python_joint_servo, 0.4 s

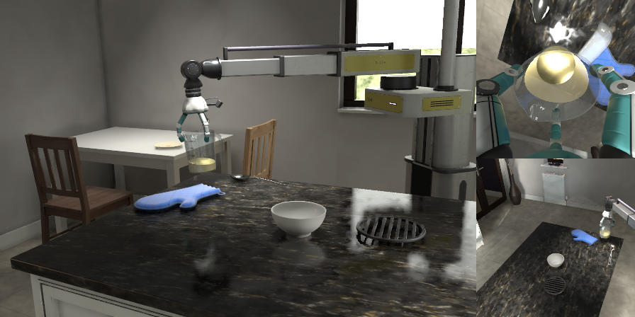R joints 1 209 209 3 -93 -47, 897 -5 185, -5 5 -100, 70 72 1, 109, tips 0 -63 147, 56 34 147, -50 30 147. Torso joints 861. Camera 1269 1739 509, -28 -93 -23, -96 29 -3
arm.servo_j([0.021, 0.209, 0.209, 0.051, -1.618, -0.817])
arm.gripper.move(0.109)
arm.move_thumb(0.000, -0.063, 0.147)
arm.move_index(0.056, 0.034, 0.147)
arm.move_middle(-0.050, 0.030, 0.147)
torso.move(0.861)

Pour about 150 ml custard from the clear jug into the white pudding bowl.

arm.servo_j([-0.051, 0.205, 0.205, 0.142, -1.680, -0.750])
arm.gripper.move(0.094)
arm.move_thumb(0.000, -0.037, 0.146)
arm.move_index(0.018, 0.010, 0.142)
arm.move_middle(-0.014, 0.010, 0.140)
